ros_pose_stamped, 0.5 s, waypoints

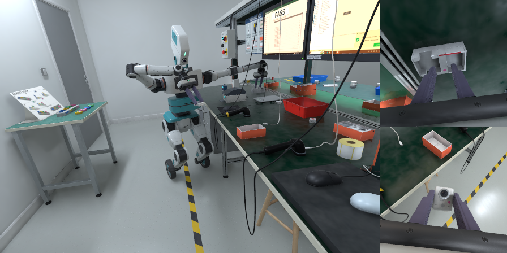R 534 -86 923, 61 22 -76, 33 -94 0, 44. L -10 877 819, -41 17 -90, -37 -93 0, 36. Base. Camera 1615 -579 1207, -87 34 -35, 39 91 -10
right_pose: {position: {x: 0.5342, y: -0.0859, z: 0.9227}, orientation: {x: -0.924, y: -0.159, z: -0.342, w: 0.058}}
right_gripper: {position: 0.0439}
left_pose: {position: {x: -0.0097, y: 0.8769, z: 0.8186}, orientation: {x: -0.956, y: 0.185, z: 0.222, w: 0.044}}
left_gripper: {position: 0.0358}
base: {forward: 0.0000, left: 0.0000, turn_left: 0.000}

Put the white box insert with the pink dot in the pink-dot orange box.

right_pose: {position: {x: 0.5342, y: -0.0853, z: 0.9222}, orientation: {x: -0.924, y: -0.159, z: -0.342, w: 0.058}}
right_gripper: {position: 0.0342}
left_pose: {position: {x: -0.0115, y: 0.8777, z: 0.7886}, orientation: {x: -0.957, y: 0.180, z: 0.222, w: 0.044}}
base: {forward: -0.0005, left: 0.0001, turn_left: 0.000}
